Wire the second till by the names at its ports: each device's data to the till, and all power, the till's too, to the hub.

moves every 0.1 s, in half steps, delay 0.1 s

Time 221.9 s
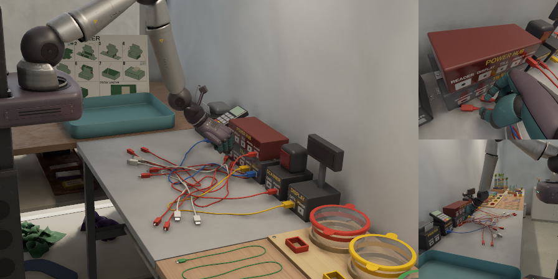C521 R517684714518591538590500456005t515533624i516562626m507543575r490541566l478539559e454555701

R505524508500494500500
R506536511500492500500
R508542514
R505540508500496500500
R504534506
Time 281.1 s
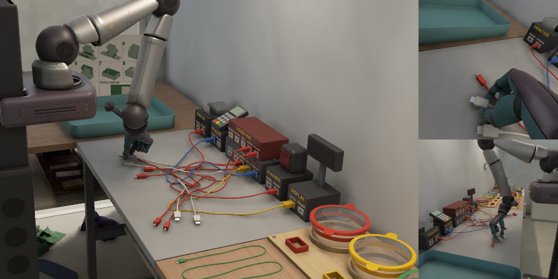C521 R438692716464592516540500591005t515533624i515562625m507544566r490542559l478541553e466565708

R454472570503502503500t501507498i501493498l500501499
R460472577503508503500
R471474581503518503500e452466535
R487476583501528503500
R501482575501536503500
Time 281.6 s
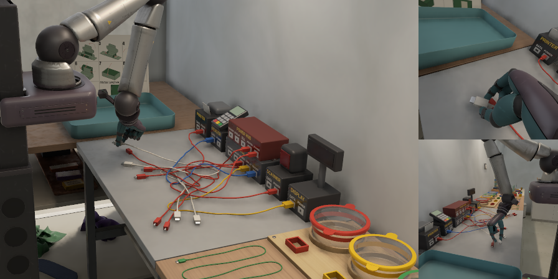C521 R430686731463591519544500590005t515533624i515562625m507544564r490542557l478542552e457557714

R513486567501540503500m500500499
R521488557502542501500
R527490553500544500500
R527492551501544498500t502508498i501492498
R529492552500544500500r500501499
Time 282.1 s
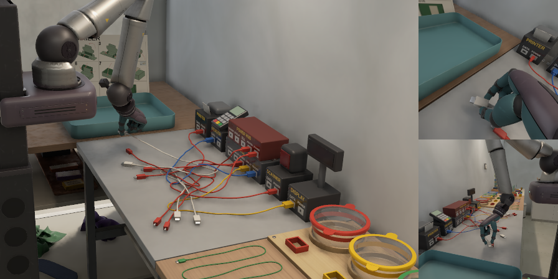C521 R433683746468590529568500574005t515533624i515562625m507544563r490542557l478542552e450553719

R530492550501544498500t502510497i502490497m500501500
R530492550500546500500t502512496i502488496l500500499
R527494547500546500500t502513496i502487496
R527494542500546500500t502515495i502485495
R527496536501546498500t502516494i503484494
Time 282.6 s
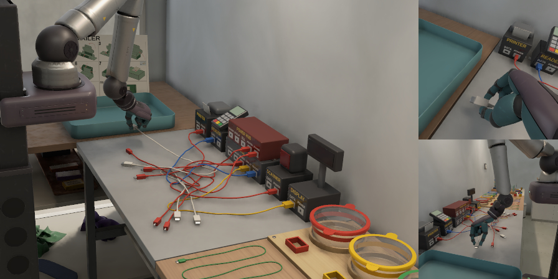C521 R439682758479590537588501548005t515534624i516562625m507545563r490543556l478542551e442550724

R525498529501546498500m500500499
R521500523500546500500
R520502516500546500500t502516495
R519502512500548500500t502513496i501486496r500500499e456504524
R520502510498548499500t502515495i501485495e459506523
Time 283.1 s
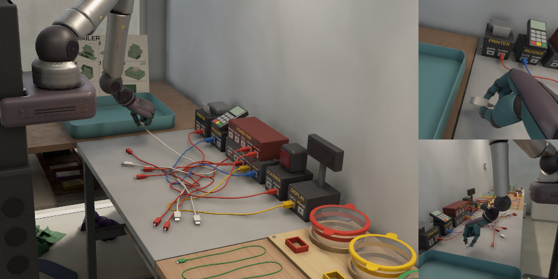C521 R445682764493590542599500516004t515534624i517562625m507545562r490543556l478542551e434550728

R520504510498548499500t503516495i502484495
R520504510500548500500
R519506507500548500500t502513496i502486496
R518504509500550500500t502508498i501491497
R518504509500550500500t501506499i500493498
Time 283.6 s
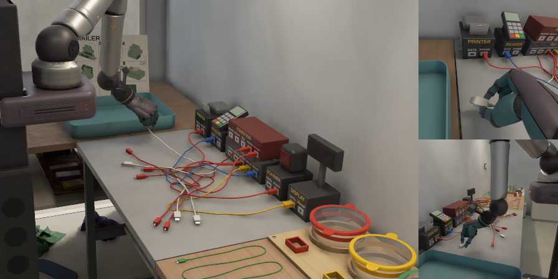C521 R450683767507590542598501481004t515534624i516562625m507545562r490543556l478542551e427552732

R520504510500550500500m500500501
R520504510500548500500t502507498r500500501l501500501
R520504510498548499500
R520504510500548500500
R520506510500548500500
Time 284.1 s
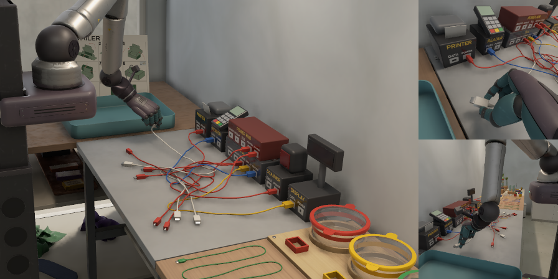C521 R455684769522590537585500448005t515534624i515562625m507545563r490543556l478542551e428556735

R520504510500548500500
R520504510500548500500
R520504510500548500500
R520504510500548500500
R520504510500546500500
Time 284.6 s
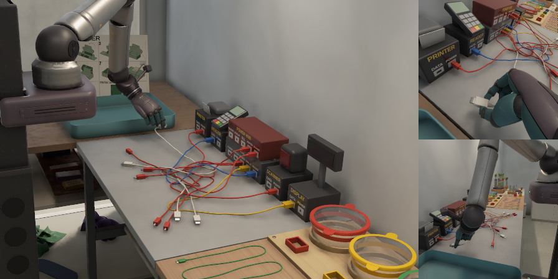C521 R460685772533591527562500422005t515534624i515562625m507545563r490543557l478542551e432563736

R518502509500540500500
R514502508500532500500
R509500505500522500500
hold
hold
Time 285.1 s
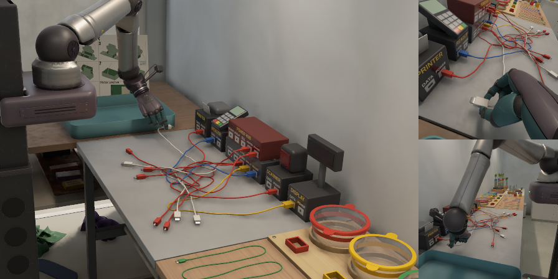C521 R464686773539591516538500408005t515534624i515562625m507545563r490543557l478542551e435571737

hold
hold
B504500500
B514499500
R501500498 B526498500
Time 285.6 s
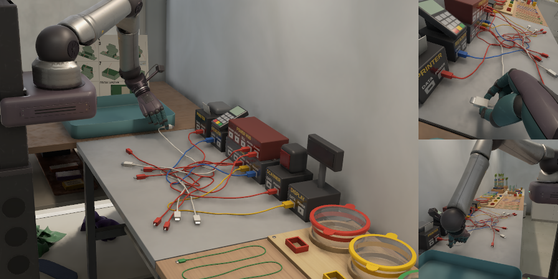C521 R465686774539591516537500407005t515534624i515562625m507545563r490543557l478542551e435571737

B530498500
B522498500
hold
hold
hold
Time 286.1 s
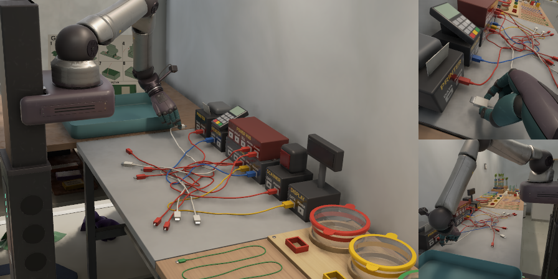C521 R475687778539591515537500407005t515534624i515562625m507545563r490543557l478542551e446571741

hold
hold
hold
hold
hold
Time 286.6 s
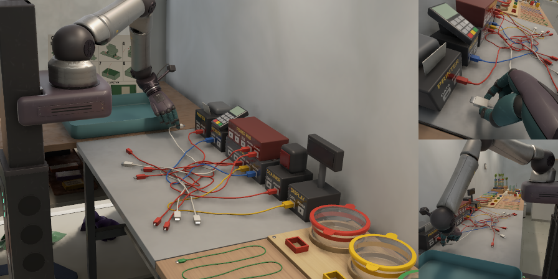C521 R474687777539591515537500407005t515534624i515562625m507545563r490543557l478542551e445571741

R513504505
R530510511
R543514517
R543514517
R530510511
hold
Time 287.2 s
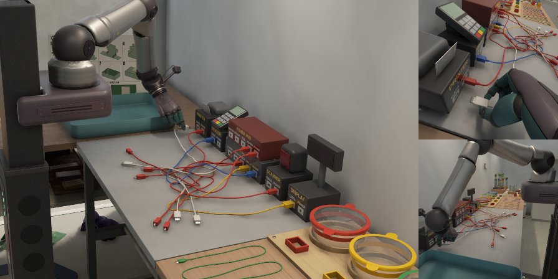C521 R480689780539591515537500407005t515534624i515562625m507545563r490543557l478542551e447576741

hold
hold
hold
R506500502501504498500
R512500507501508496500
R520500510502510494500
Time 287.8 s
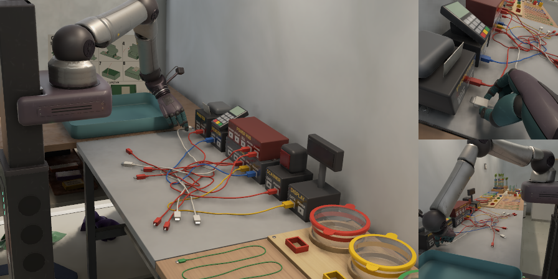C521 R482690781540591515536500407005t515534624i515562625m507545563r490543557l478542551e447577741

R522500510501508496500
R520500510t500506498i501491497
R517500506
R511498504
hold
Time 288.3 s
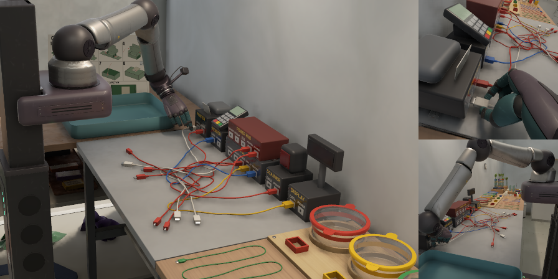C521 R487690783542590514532500405005t514533624i515562625m507545563r490543557l478542551e448582742

Rt504508498i502490497
Rt504510498i502489497r500500499
Rt504512497i502487496
Rt504513496i502485495l500500499
Rt504514495i502483494
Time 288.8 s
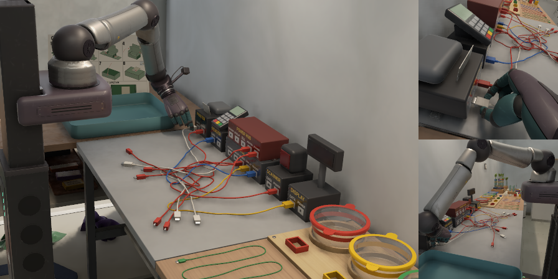C521 R487690784542590514532500405004t514534624i516562625m507545563r490543556l478542551e448582741

Rt505515495i503483494
hold
R504496500503504503500t505521492i504476490l500500501
R507494503506510511500t507532485i507467483
R512492507508516514500i507466483
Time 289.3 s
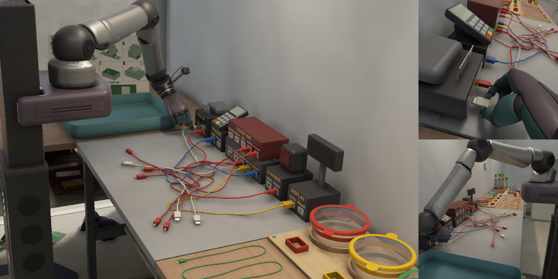C521 R487690784542590514531500405004t514535624i515562625m507545563r490543556l478542551e448582741

R512494509508518507500l501500500
R510498508506514496500t508532485
R509504505505504487500
R510504502506494485500
R511498498503486497500
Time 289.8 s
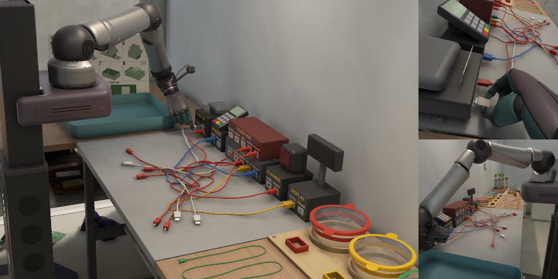C521 R488690785540590513522505403003t512536623i515562625m507545563r490543556l478542551e450584741

R515492499499486508500
R516490502497496518500
R516492508496506516500
R513496509501512503500
R510500508504510491500t511531485
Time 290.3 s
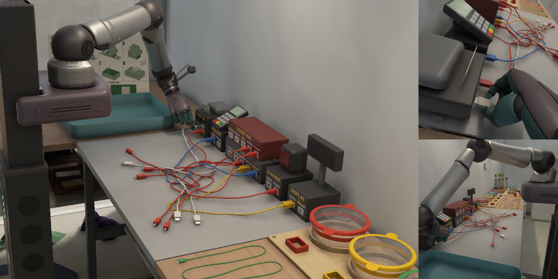C521 R488689785535593514526505404002t512536623i515562625m507545563r490543556l478542551e452582739

R510502506506502485500
R514502503505496487500
R516498504502494494500
R518496505502496501500
Rt507532484
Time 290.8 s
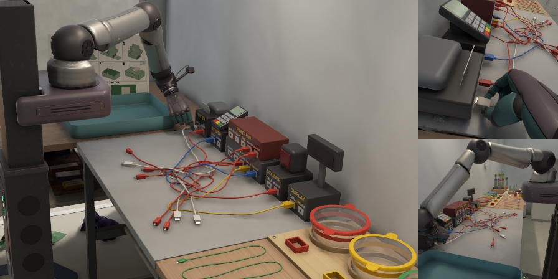C521 R488690785540591514523505403002t512537623i515563625m507545563r490543556l478542551e450584740

R518496505502498501500
hold
hold
hold
R506498502
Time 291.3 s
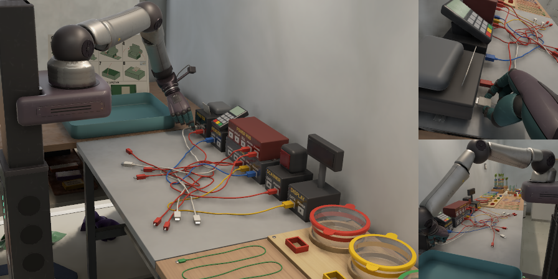C521 R489690785538591514524505403001t510538623i515563626m507545563r490543556l478542551e451583740

R501498498t507521491i505474489
R501498496t502507498i501491498
R501498496t500499500i500501500
R501498492501496498500t500497500i500503500
R497500490499494497500t500495500i500505500
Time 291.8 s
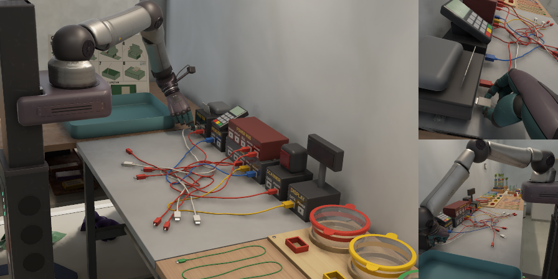C521 R489690785539591515524505403003t509537623i515565626m507545563r490543556l478542551e451582740

R486502486495488496500t503491501m500498503r500498503l501498502
R476504484493484497500t504496501i500499500m500500506r500497504l501497503e479488509
R472504485493482497500t504498501i500495500m500500506r500498506l500498505
R476502489494484498500t503501501m500500503
R486502492m499500502r500500503l500500503
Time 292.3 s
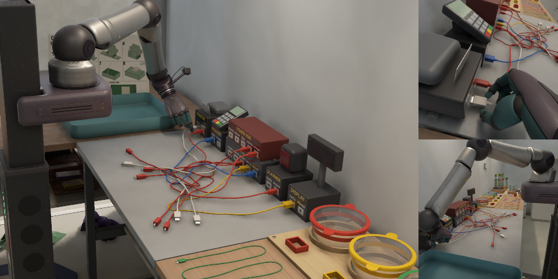C521 R486691783539591515533502405011t513530624i515567626m507544568r490540560l479539554e449580741

Rm499500502r500500502
Rt501500500r500500502l501500502
Rt501505500i501493500m500499505r500500503l500500503
hold
Rt500505500i501493500
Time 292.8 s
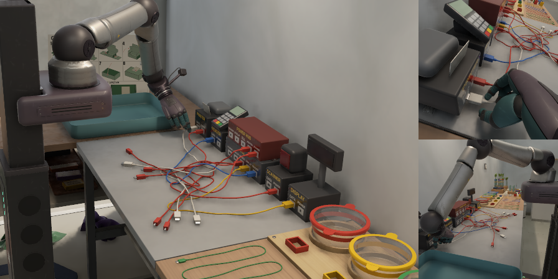C521 R484691782539591515537500407008t515531624i515563626m506544571r490540564l479539558e448579741

Rt500505500i500499499
R499498497t500505500i500500499
Rt500505500
Rt500505500
Rt500502499i500497499
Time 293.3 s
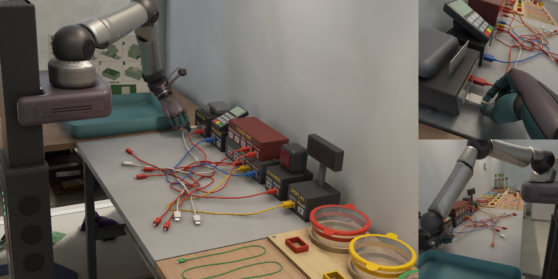C521 R484691782539591515536500407000t515539625i516559625m506543575r490540566l478539560e448579741

Rt500507497i501491497m500500498r500500499l501500498
Rt501509496i502489497m500500497r500500497
Rm500500497l501501497
Rt501510497i502490497m500500497r500500497
Rm500500497r500500497l501500497
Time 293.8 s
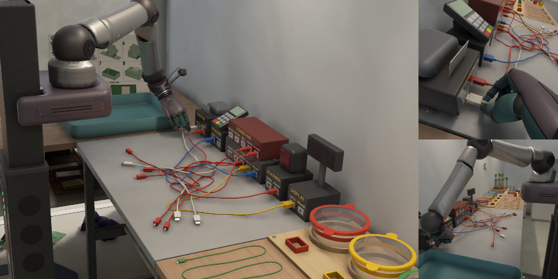C521 R484691782539591515536500407000t515541624i516557625m506543572r490540563l479539557e448579741

Rm500500497l500500498
Ri501489496m500500497r500500497l500500498
Rt501511496m500500497r500500497l500500498
Rm500500497l500501498
R501496503499506502500t502516493i503483493m500500497r500501498l500501498
R506490511497516507500t502519492i504480492m500500497l500501498
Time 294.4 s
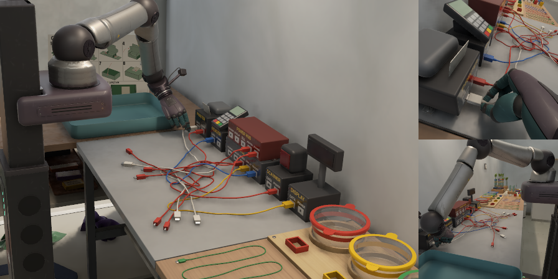C521 R484691782539591515536500407000t515541624i516557625m506544567r491540559l479540553e448579741

R511490517497524507500t502520491i504479491m500500497r499501498
R512492518499522502500t503522490i503476489m500501498l500501499
R518496515505512493500t503524489i500474487r499501499l500501499
R514504508505500487500t505525488i505472486m500501499
R516500502504492489500r500502499
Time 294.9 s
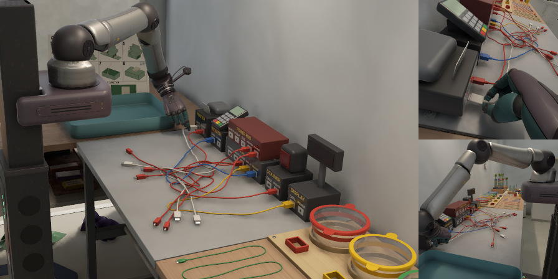C521 R484690784538592509524499403000t512543623i516558625m506544563r490542556l478541551e448585742

R519496501501486498500
R523490502499490508500
R523486507499498515500
R520488510498506510500
R517494513503512499500
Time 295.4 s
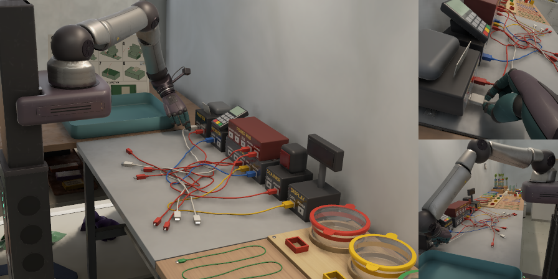C521 R485690783536593510529500404000t511544623i516559626m506545563r490543556l478542551e449583741

R513502511504508489500
R512504507506498483500
R516502504505492487500
R518496503503490497500
R518492505501492503500
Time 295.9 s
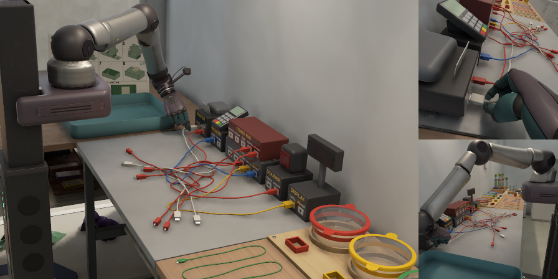C521 R485691784540591510525499403000t511545622i516559626m506545563r490543556l478542551e448585742

R518492505501496503500
R517494506502500501500
hold
hold
hold
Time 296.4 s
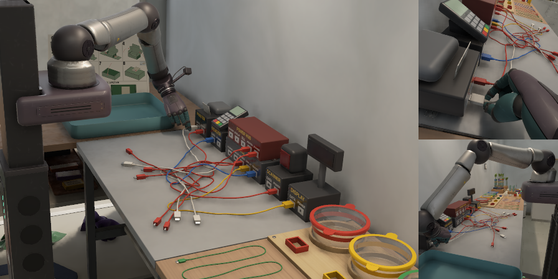C521 R485690784538592510526500404000t511545622i516559626m506545563r490543556l478542551e449584741

R517494506500496500500
R518494505500494500500
R519496507503498499500
R518498509505502493500
R518502509505500487500
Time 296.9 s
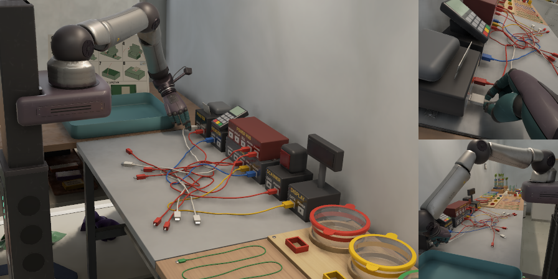C521 R485690784537593510527499404000t511545622i516559626m506545563r490543556l478542551e449584741

R519502505506494483500
R518500503504488491500
R517492500501486503500
R518488505498492512500
R517488506497500514500
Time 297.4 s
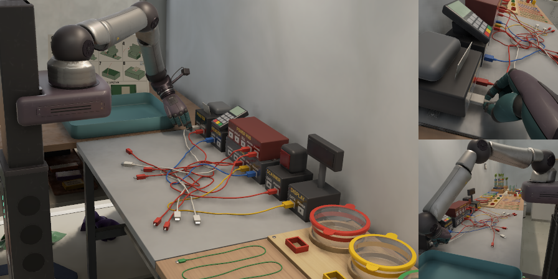C521 R486691784540591512531500405000t511545622i516559626m506545563r490543556l478542551e448584742

R514492508500506504500
R514494508504506495500
R512496507504502491500
R513496505503498493500
R513496505502496494500
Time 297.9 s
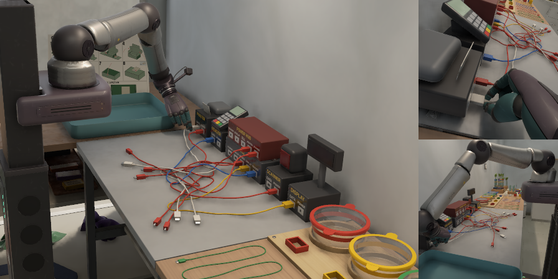C521 R486691784538592510527499404000t511545622i516559626m506545563r490543556l478542551e449584741

hold
hold
hold
R507496503t509534479i509460476
R501498498t510538475i510456471m500500501
Rt508527484i507466481m500500502r500499502l500499501
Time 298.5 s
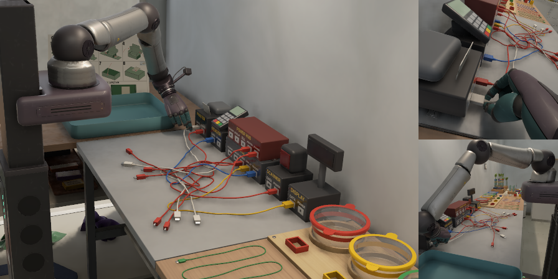C521 R486691784539592511528499404000t511545622i516559626m506545563r490543556l478542551e449584741

Rt505502498i502488495m500499507r500498506l501498505
Rt503483502i499505499m500500507r500499506l500499505
Rt503481503i499508500m500499505r500499504l501499504
Rt503480502i499510500m500500502r500500502l500500502
R501496498t501489501i499508501m500500502r500500502l500500502
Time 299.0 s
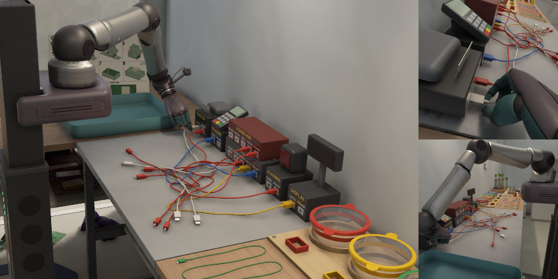C521 R486691784539591512529500404004t514534623i515562625m507544570r490542562l478540556e449584741

Rt500498500i500505500m500500502r500500502l500500502
R497496497i500499500r500500502
R490484494t500503500m500500502r500500502l501500501
R479470488i500497500l501500501e490462498
R464454477500496500500m500500502r500499501
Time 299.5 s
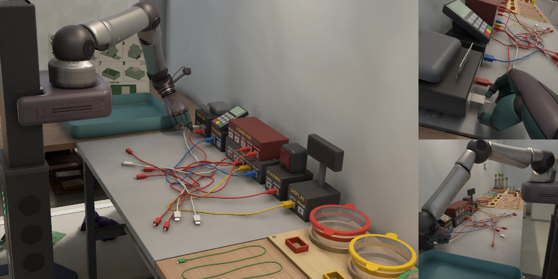C521 R486690784539591512529500404015t515526624i515568625m507544572r490541564l478540558e449583741

R453448467500488500500r500499501l500499501
R458458458500476500500
R471476452500464500500
R483490449500456500500
R490498449500452500500t500499500i500501500
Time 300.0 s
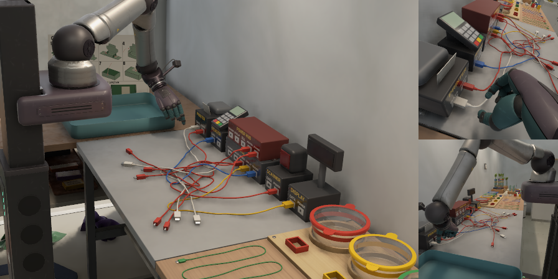C521 R478682778538591517540500408014t515527624i515567625m507544574r490540566l478539559e446568739

R492498450500452500500
R493500450500452500500
R495498451500452500500
R495500451500450500500
R493498452500450500500
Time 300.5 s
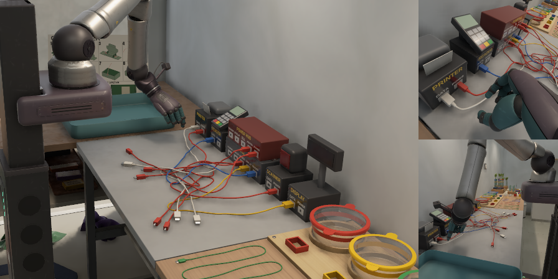C521 R477682768530591529569500428015t515526624i515568625m507544574r490540566l478539559e445557735

R493500452500450500500
R493498452500452500500
R493500450500452500500
R495500451500452500500
R495500451500450500500
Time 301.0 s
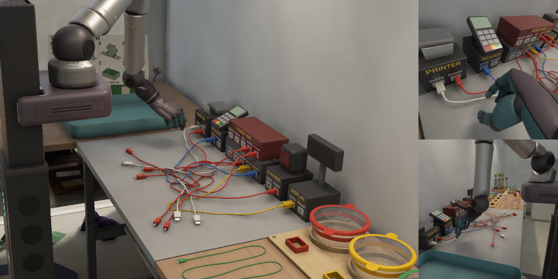C521 R475682759518591537590500457015t515526624i515568625m507544574r490540566l478539559e444551733

R495500453500450500500
R494498455502450501500
R494500455502450501500
R494500455502450501500
R494500455500450500500
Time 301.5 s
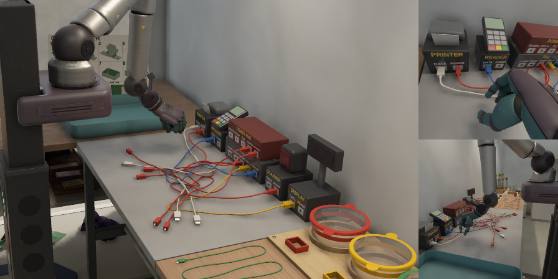C521 R474682749504591541600500492015t515526624i515568625m507544574r490540566l478539559e451550728

R493498457500450500500
R492500454502450501500
R492500454502450501500
R492500454502450501500
R493500457502450501500
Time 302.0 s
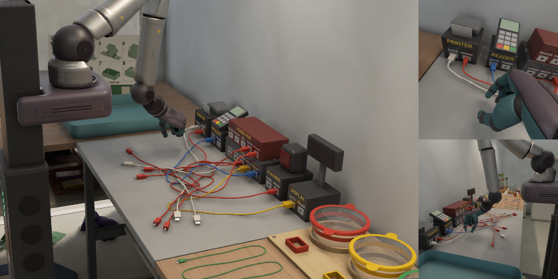C521 R472683740489591540596500528015t515526624i515568625m507544574r490540566l478539559e463551719

R493500457500450500500
R493500457500450500500
R494498455500450500500
R494498455501450503500
R494500455501450503500e525500463
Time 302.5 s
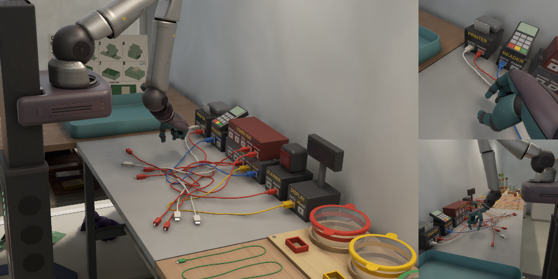C521 R471683731476591533580499560015t515526624i515568625m507544574r490540566l478539559e472552708

R493500457502450501500
R493500457500450500500
R493500457500450500500
R493500457500450500500
R493500457500450500500
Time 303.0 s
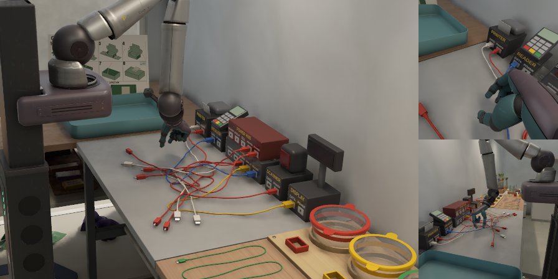C521 R469683722465591523553500585015t515526624i515568625m507544574r490540566l478539559e476552701

R492500460499452502500
R492500460499454502500
R493500467499462502500
R495500474500472500500
R496500483500484500500
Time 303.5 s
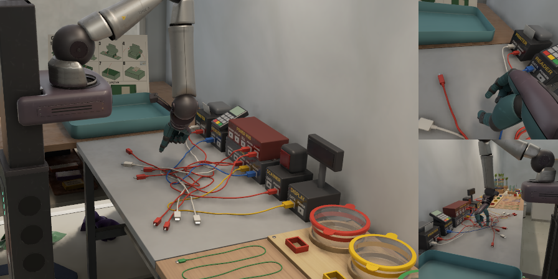C521 R468683713459591509522500598015t515526624i515568625m507544574r490540566l478539559e477553700

hold
hold
R498498499
hold
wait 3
R500500500
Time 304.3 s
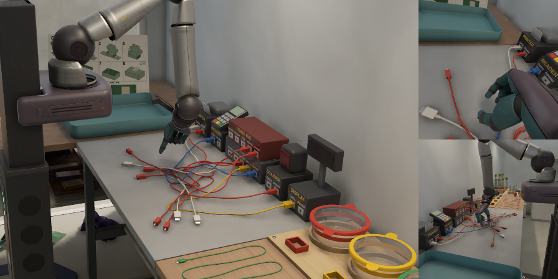C521 R467683711459591506515500599015t515526624i515568625m507544574r490540566l478539559e477553701

hold
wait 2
B499500500
B490500500
B475500500
B461500500
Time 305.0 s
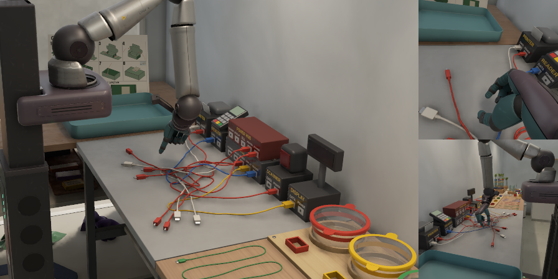C521 R467684711458591506515500599015t515526624i515568625m507544574r490540566l478539559e476554700

B456500500
B461500500
B476500500
hold
hold
